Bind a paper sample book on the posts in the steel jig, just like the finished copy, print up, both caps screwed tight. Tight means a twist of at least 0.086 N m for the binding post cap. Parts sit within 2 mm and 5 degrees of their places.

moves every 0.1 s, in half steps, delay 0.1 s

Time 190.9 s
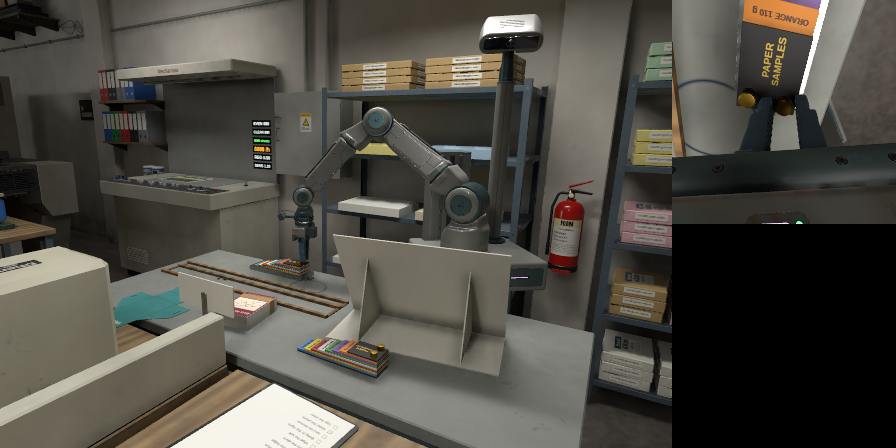C513 R474621624500600500529500596020e538501619

hold
hold
R500500500500526500500
R500500500500568500500
R500500500500600500500
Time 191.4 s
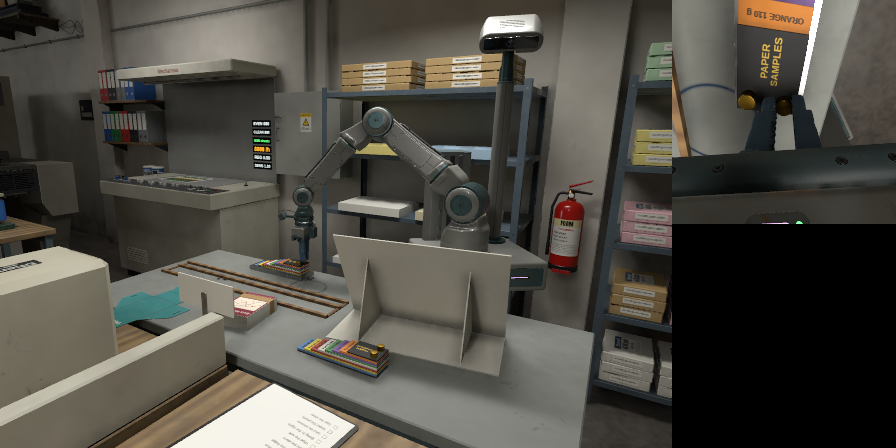C513 R474621624500600500540500592014e537501619

R500500500500612500500
R500500500500612500500
R499500498500612500500
R499500498500614500500
R500500500500614500500
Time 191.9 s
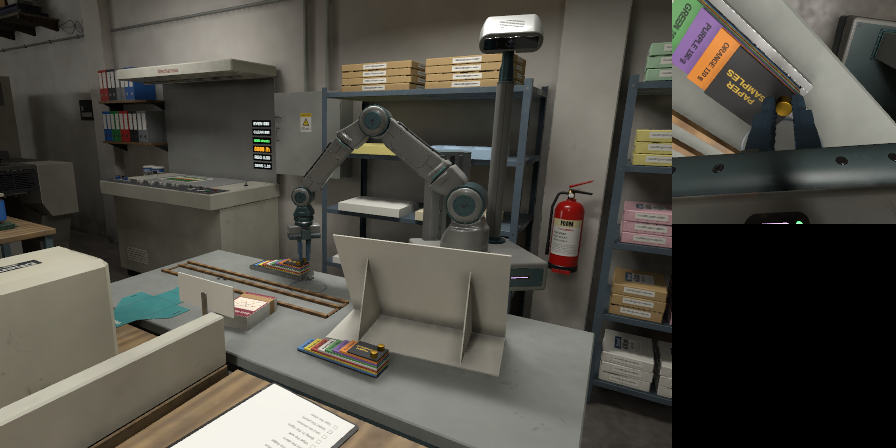C513 R474621624500600500599500517014e534499609

R500500500500612500500
R500500500500612500500
R500500500502612499500
R499500498502614499500
R499500498500614500500
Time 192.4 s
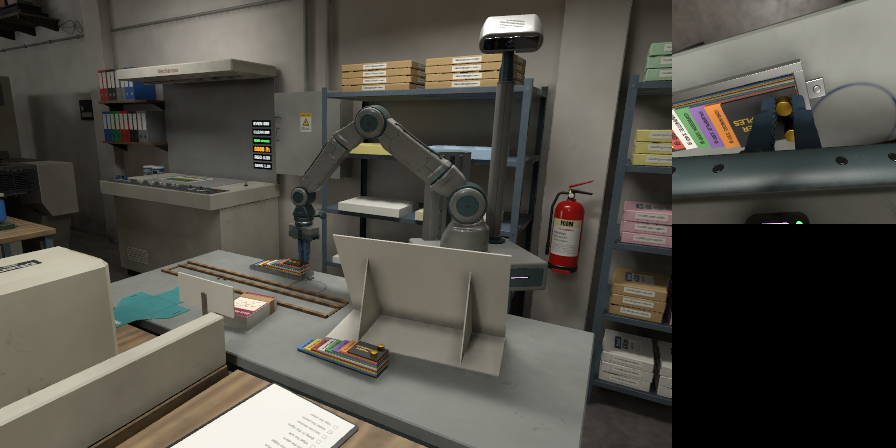C513 R474621624500600500567500426014e530499599

R499500498500612500500
R499500498500612500500
R499500498500612500500
R499500498500612500500
R499500498500614500500
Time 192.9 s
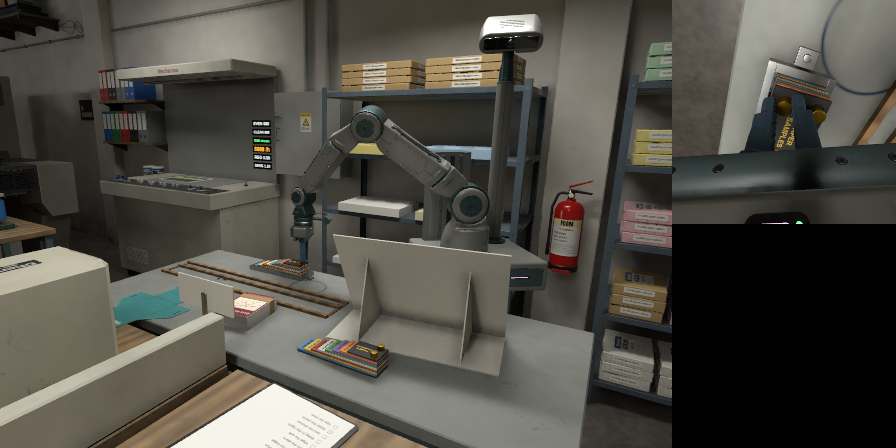C513 R474621624500600500473500404014e527501589

R499500498500614500500
R499500498500612500500
R499500498500612500500
R499500498498614501500
R499500498498614501500
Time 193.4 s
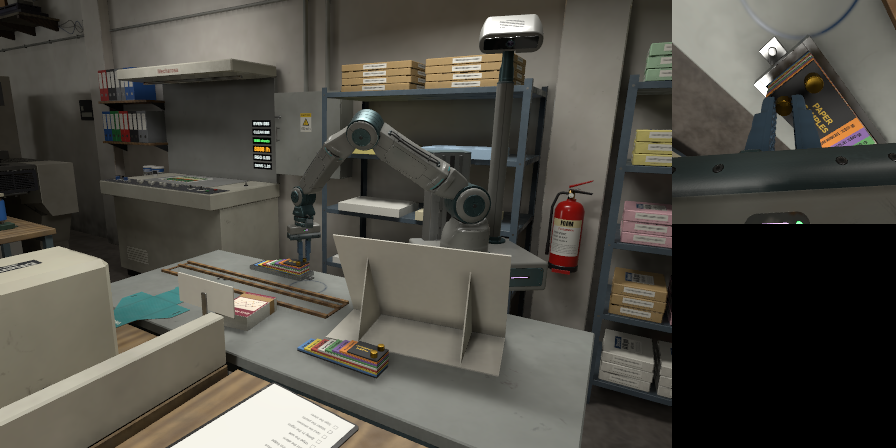C513 R474621624500600501404500472014e523505578

R499500498500612500500
R499500498500612500500
R499502498500612500500
R501502498498614501500
R499502498499614498500
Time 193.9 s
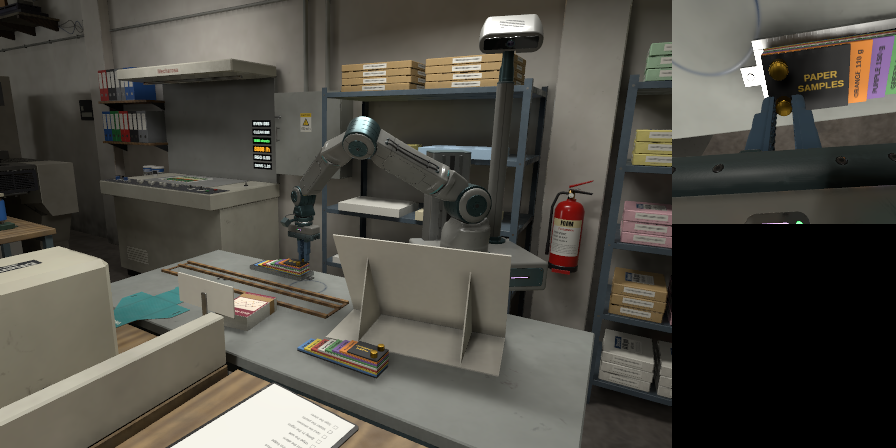C513 R474621624500600500425499566014e520511569

R499502498499612498500
R499502498499612498500
R499502498498614501500
R499502498500614500500
R499502498500604500500
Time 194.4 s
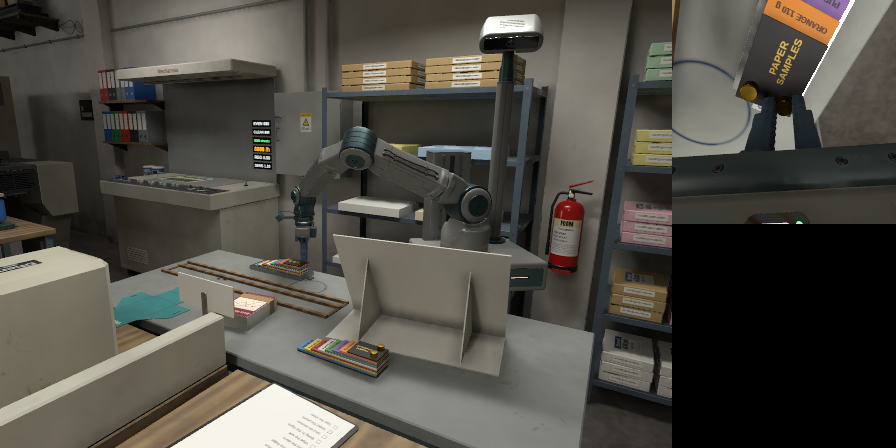C513 R474621624500600500517500599014e518518562

R499502498500590500500
R499502498498562501500
R499502498499530498500
hold
hold
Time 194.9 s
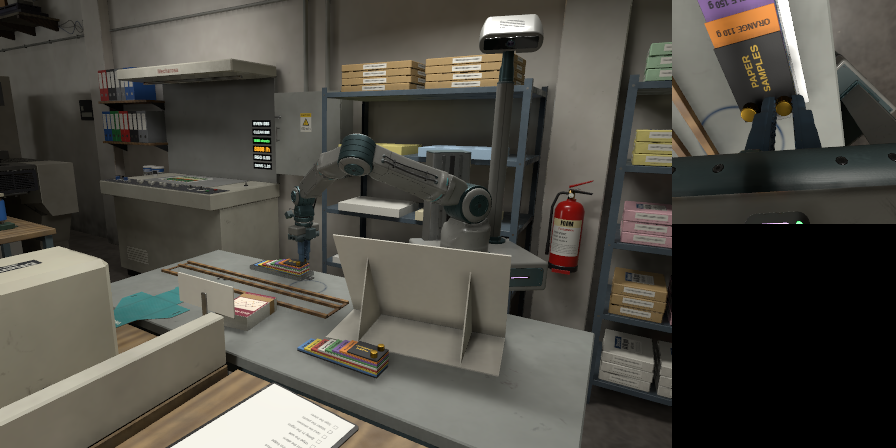C513 R474621624500600501567499574014e517522558

hold
R500500500500500500500 B500500500
hold
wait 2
R500500500500500500500
hold
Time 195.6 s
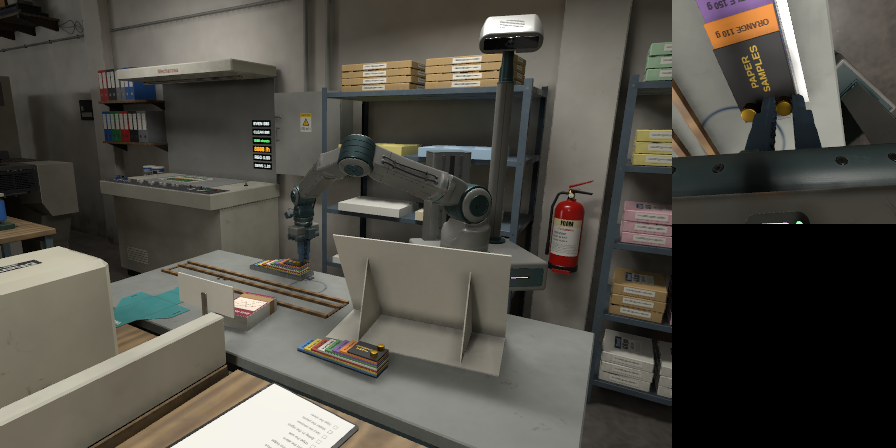C513 R474621624500600501568499573014e516522557

hold
hold
R500500500500498500510
R500500500500498500507
hold
hold
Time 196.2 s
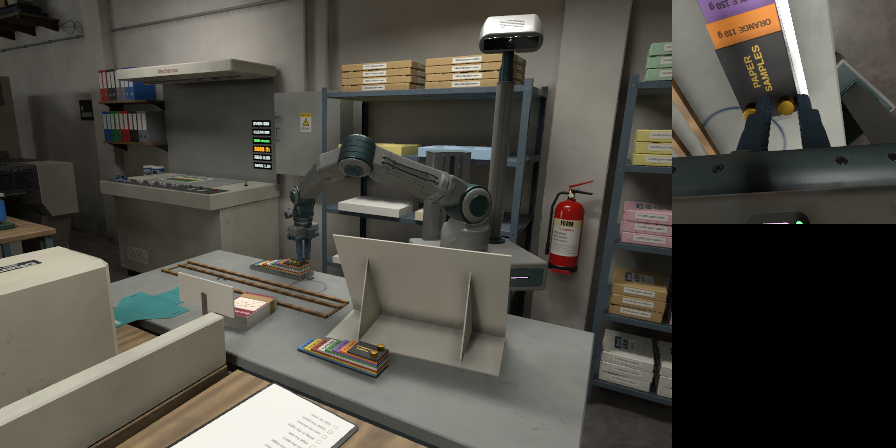C513 R473621624500600501568499573024e517522557

R502500501498488501500
R502502499498448501500
R500502500498410501500
R500500500498390501500
R500498500500386500500
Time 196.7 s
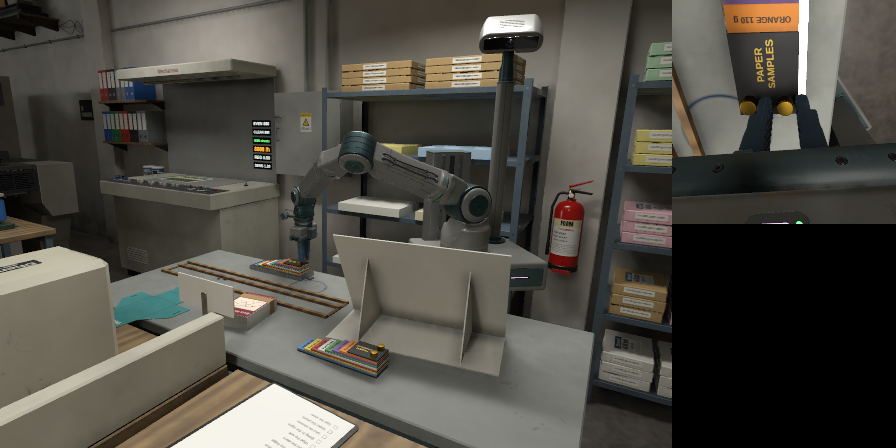C513 R474621624500600500540500592021e517520560

R502500499500386500500
R500500500500386500500
R500500500501388502500
R500500500500388500500e510478526
R502498499500386500500
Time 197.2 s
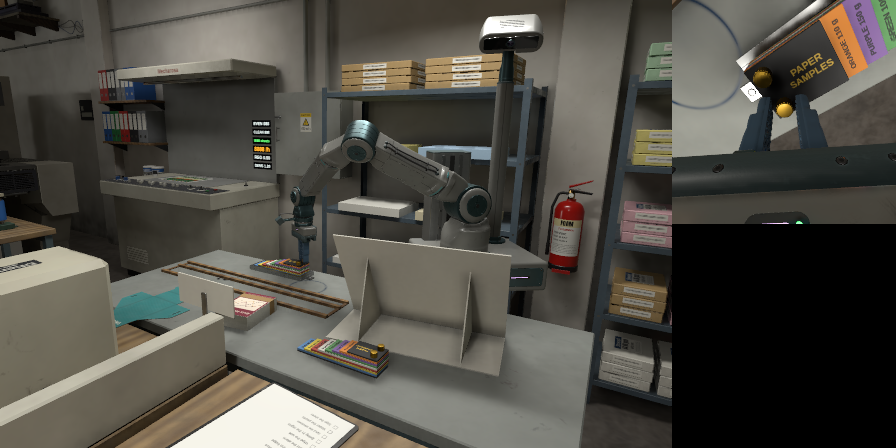C513 R474621624500600500444500583021e520512568

R500498500500386500500
R500498500498388501500
R500500500500388500500
R501500502500386500500
R500500500500386500500
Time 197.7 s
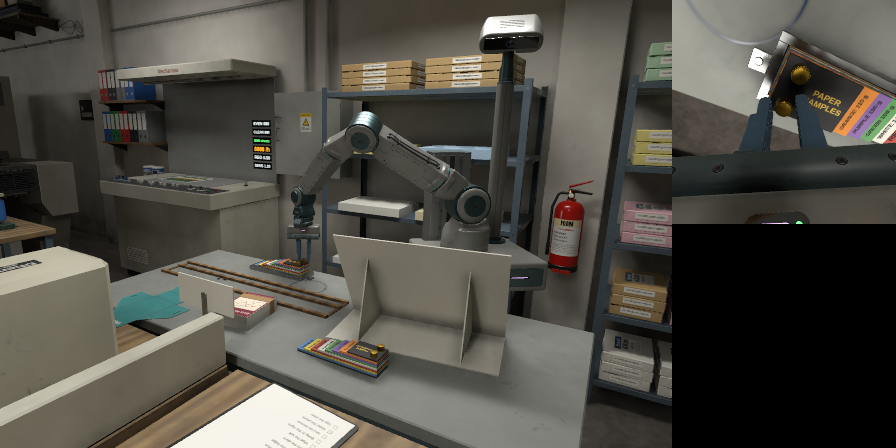C513 R474621624500600500400500497021e522506576

R500500500500386500500
R500500500500388500500
R502500499500388500500
R500498500500388500500
R500498500500386500500
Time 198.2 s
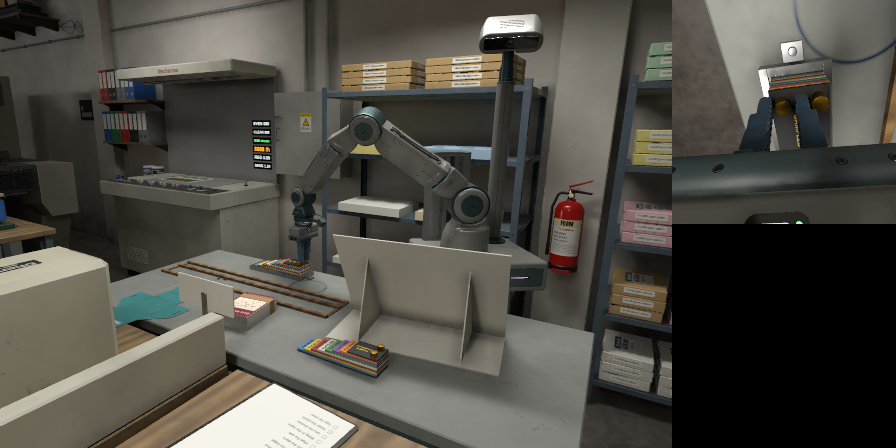C513 R474621624500600500450500414021e526502586

R500500500500386500500
R501500502500388500500
R501500502500388500500
R500500500500388500500
R500500500500388500500
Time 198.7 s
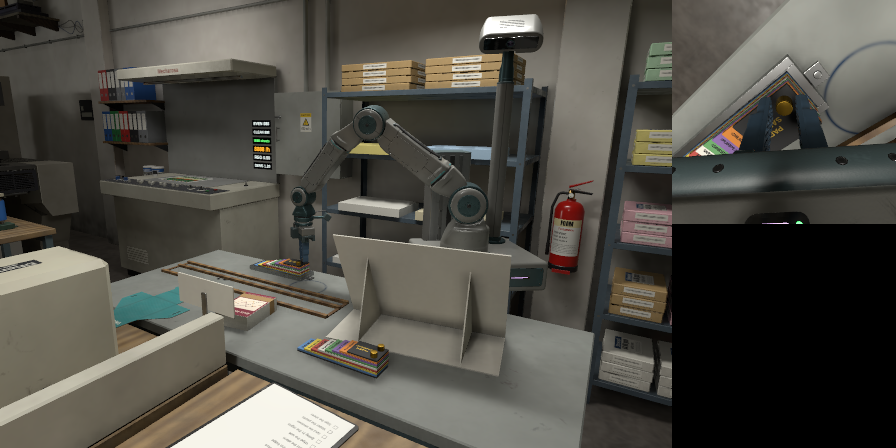C513 R474621624500600500547500412021e529500596

R500500500500386500500
R500500500500386500500
R500500500500388500500
R502500499500388500500
R502500499500388500500
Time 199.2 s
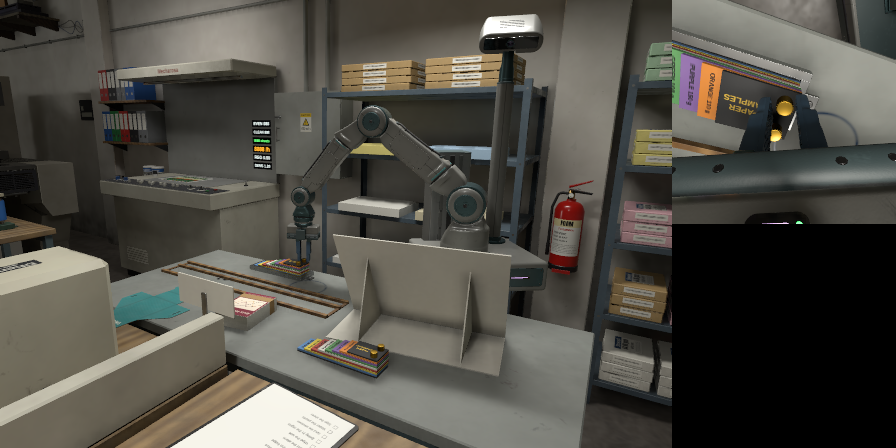C513 R474621624500600500600500492021e533499606

R500500500500388500500
R500500500500388500500
R501500502500390500500
R502500501500404500500
R500500500500424500500
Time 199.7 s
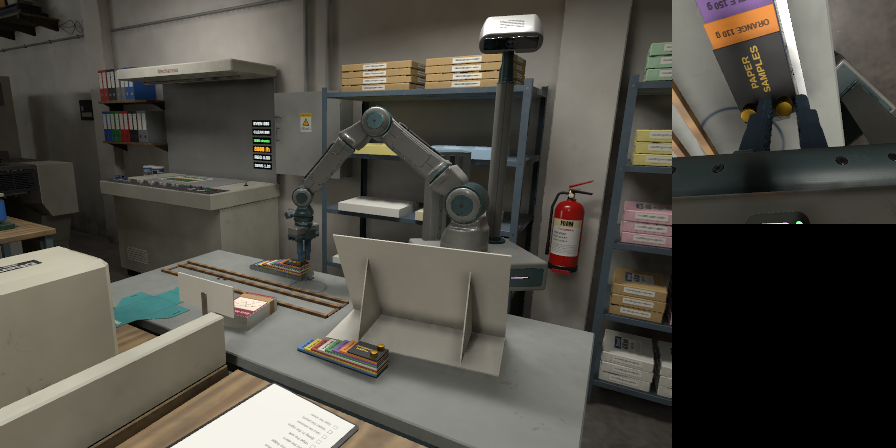C513 R474621624500600500560500580021e537501616

R500500500500458500500
hold
hold
R499500498500500500479
hold
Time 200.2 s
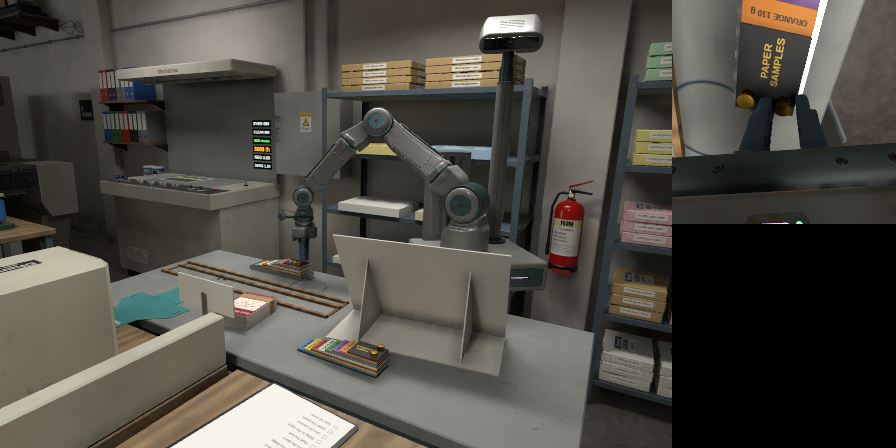C513 R474621624500600500529500596021e538502620

hold
hold
R500500500500510500500
R500500500500550500500
R500500500500590500500
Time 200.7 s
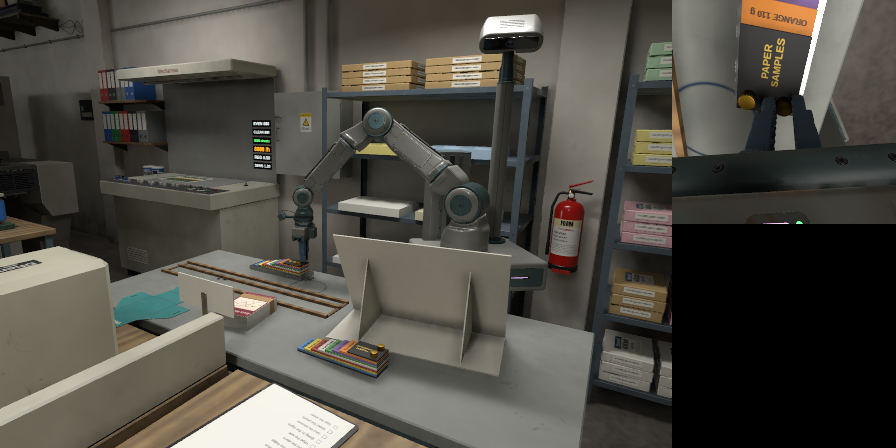C513 R474621624500600500534500594014e538502619

R500500500500610500500
R500500500500612500500
R500500500500612500500
R500500500500612500500
R499500498500614500500
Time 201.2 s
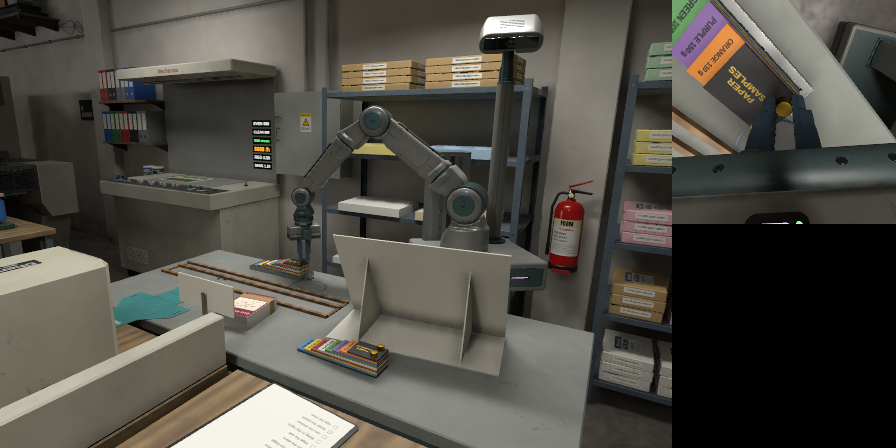C513 R474621624500600500597500525014e534500611

R499500498500614500500
R499500498500612500500
R499500498500612500500
R499500498500612500500
R499500498500614500500
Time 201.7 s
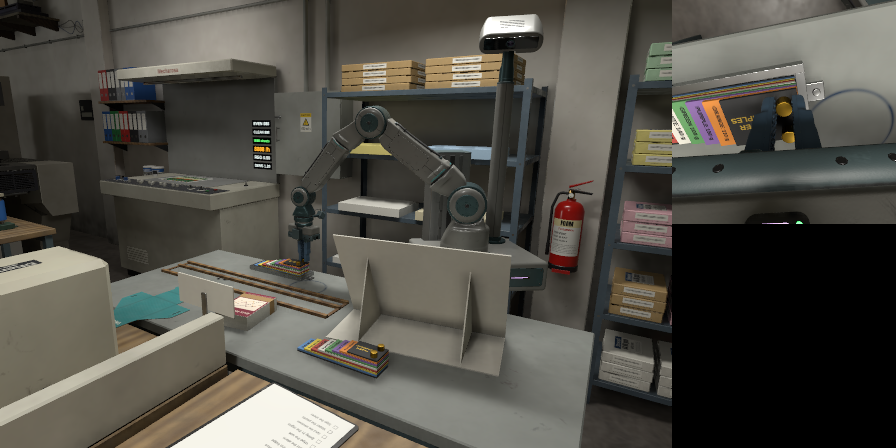C513 R474621624500600500572500431014e531499601

R499500498500614500500
R499500498500612500500
R499500498500612500500
R499500498500612500500
R499500498499612498500
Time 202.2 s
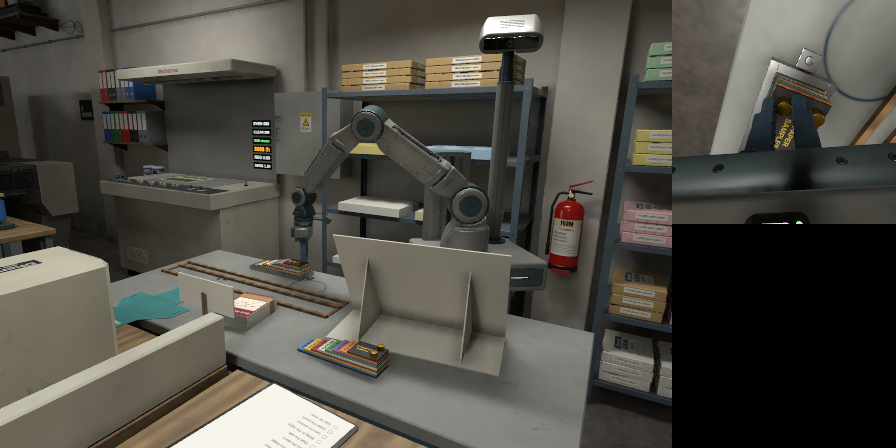C513 R474621624500600500480500402014e527501590

R499500498499614498500
R500500500500614500500
R500500500500612500500
R500500500500612500500
R499500498500612500500
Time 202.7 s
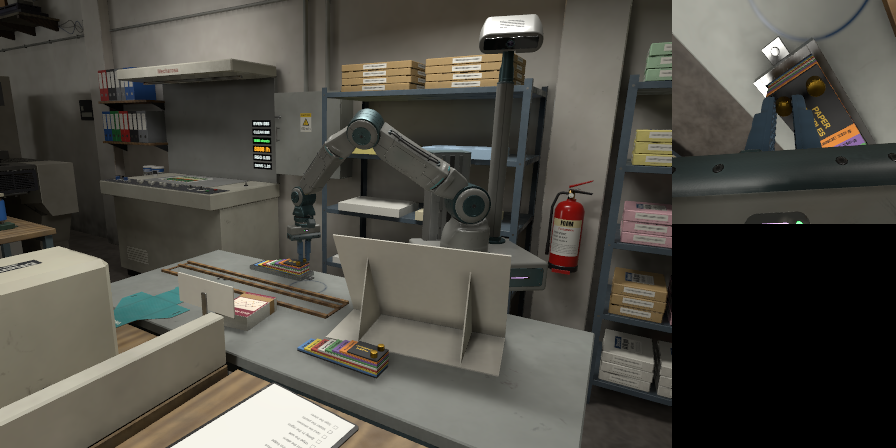C513 R474621624500600500407500464014e524504580

R499500498500614500500
R499500498500614500500
R500500500500614500500
R500502500499612498500
R502502499499612498500
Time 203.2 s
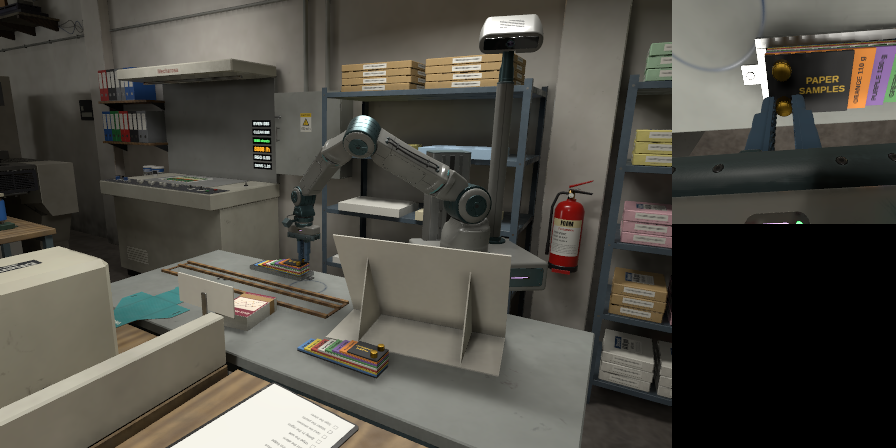C513 R474621624499600500420499561014e521510570

R499500498499612498500
R499500498500614500500
R499500498500614500500
R501502498500614500500
R501502498500610500500
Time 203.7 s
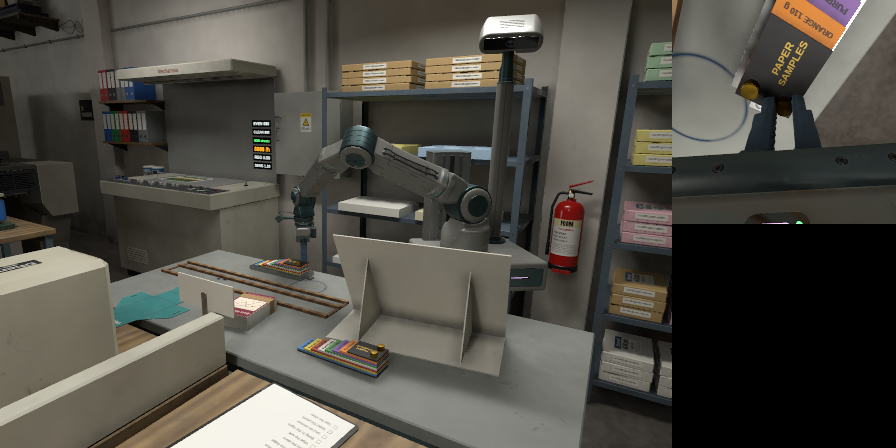C513 R474621624500600500509500600014e518517563

R501500498499596498500
R501500498499574498500
R501500498500542500500
hold
hold
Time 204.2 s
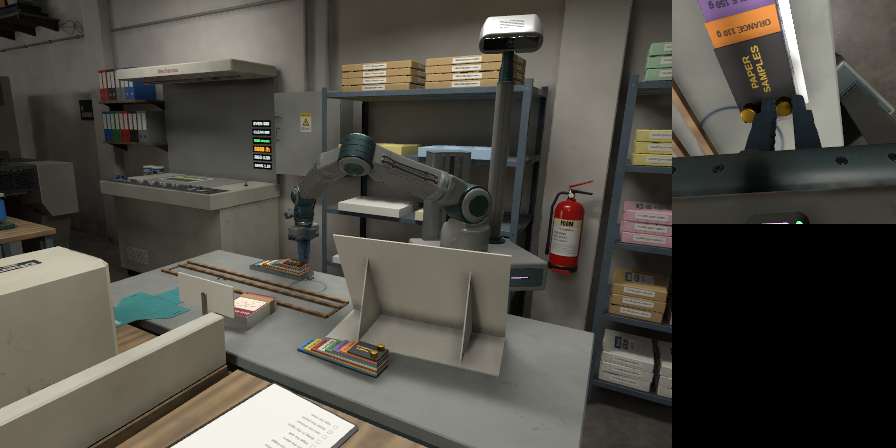C513 R474621624500600501567500574014e517522558

R499502498498500499510
R499502498498500499507
R500500500500498500500
R502500501500470500500
R502500499500428500500e503488510
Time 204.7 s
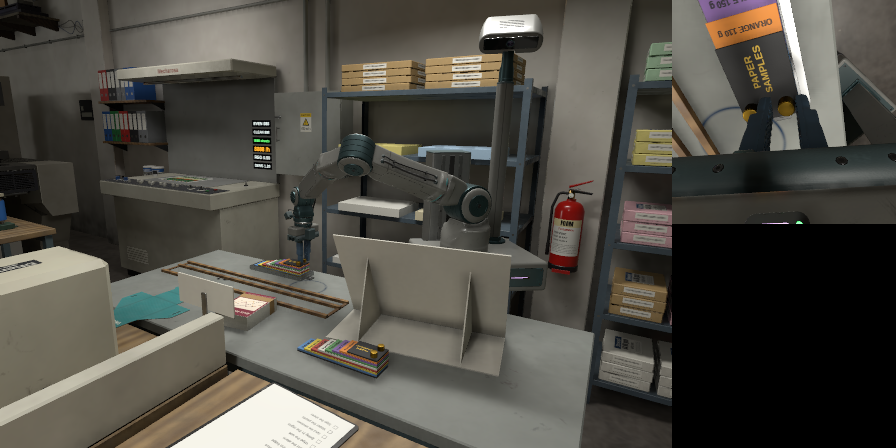C513 R474621624500600500566500575021e516522558

R500500500500398500500
R500500500501388502500
R501498502501386502500
R502498501500386500500
R500498500500386500500
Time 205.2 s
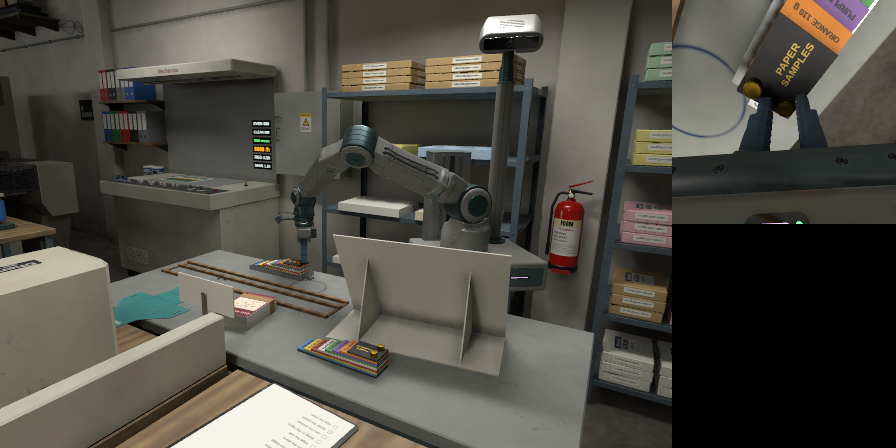C513 R474621624500600500481500598021e518516563

R500500500500386500500
R500500500500388500500
R500500500500388500500
R500498500500386500500
R501500502500386500500
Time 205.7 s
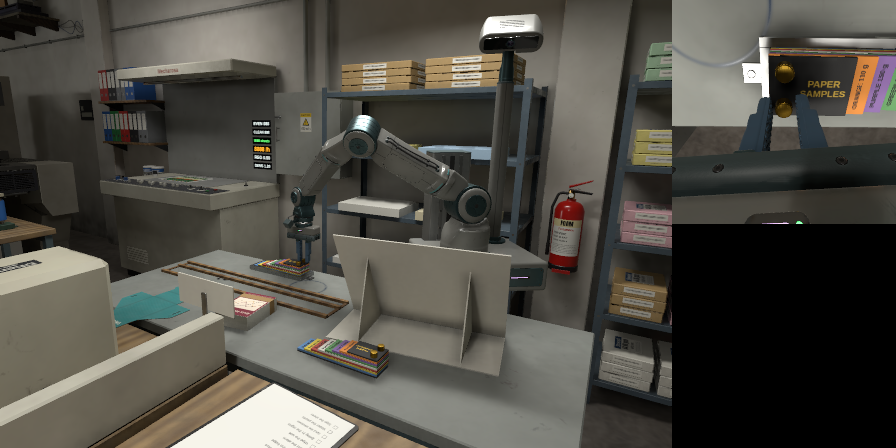C513 R474622624500600500407500536021e521510571

R500500500500388500500
R500500500500388500500
R500498500500386500500
R502498499500386500500
R500498500500388500500
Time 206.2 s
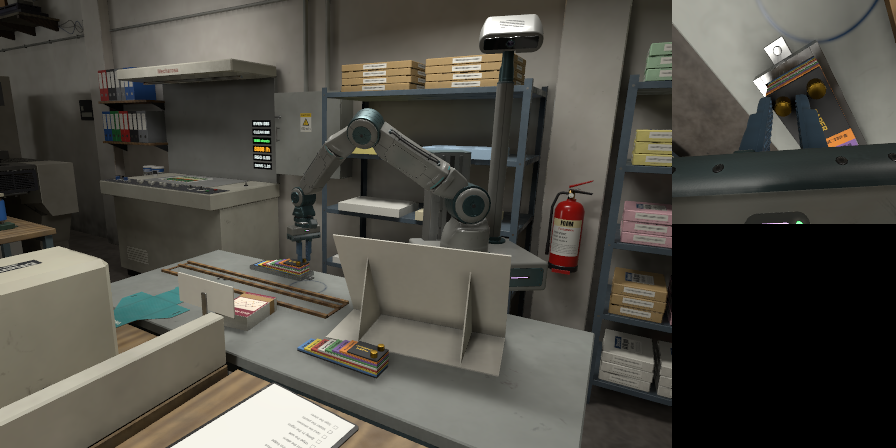C513 R474622624500600500420500440021e524504581

R500500500500388500500
R500500500500386500500
R502500499500386500500
R502500499500388500500
R500500500500388500500
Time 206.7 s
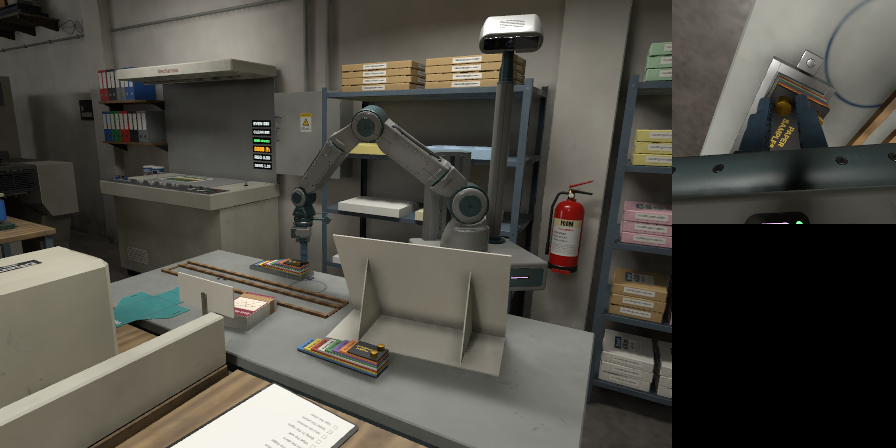C513 R474622624500600500508500400021e528501591

R501498502500388500500
R501500502500388500500
R500500500500386500500
R500500500500386500500
R500500500500388500500
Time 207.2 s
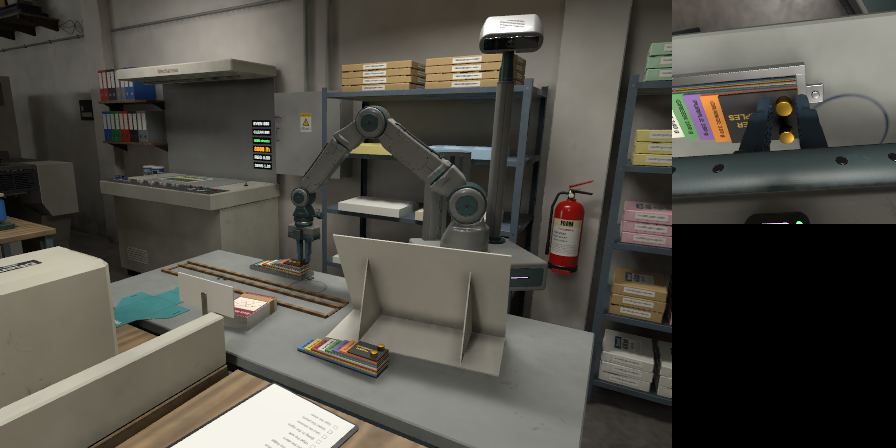C513 R474621624500600500589500454021e531499601

R500500500500388500500
R500500500500388500500
R500500500500388500500
R502500499500388500500
R500500500500386500500
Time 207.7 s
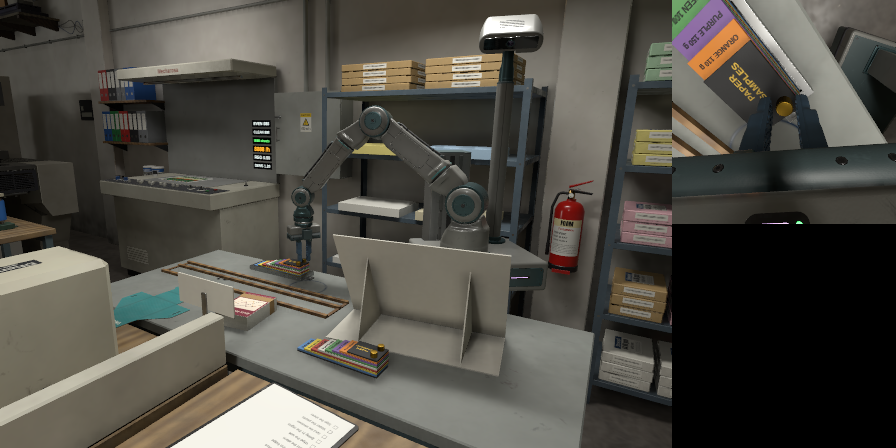C513 R474621624500600500586500550021e535500611

R501500502500396500500
R501500502500412500500
R500500500500442500500
R499500498500474500500
hold
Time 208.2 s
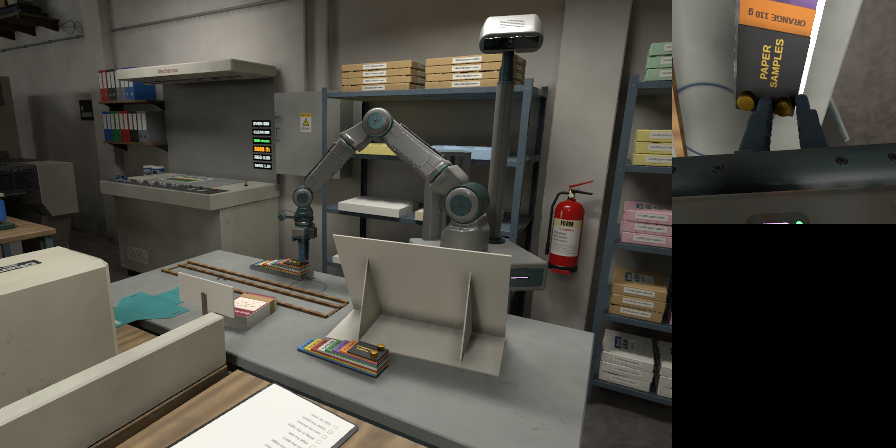C513 R474621624500600500529500596021e538502619

R502500499500500500479
hold
hold
hold
hold
hold
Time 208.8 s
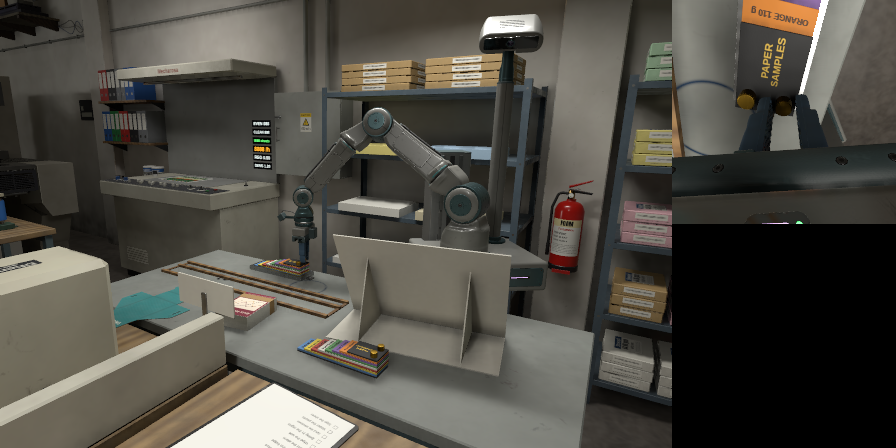C513 R474621624500600500529500596021e538502620

hold
hold
hold
R500500500500528500500
R500500500500574500500
R500500500500606500500
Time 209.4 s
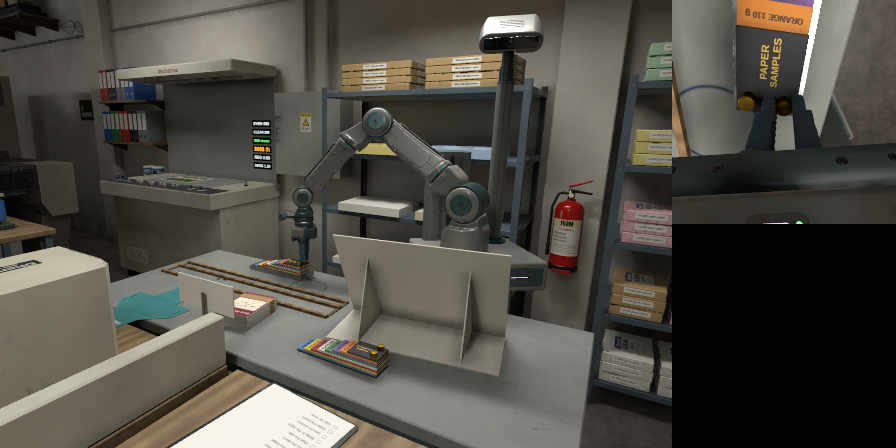C513 R474621624500600500541500591014e537501619

R500500500500616500500
R500500500500616500500
R499500498501616502500
R499500498501616502500
R500500500500616500500
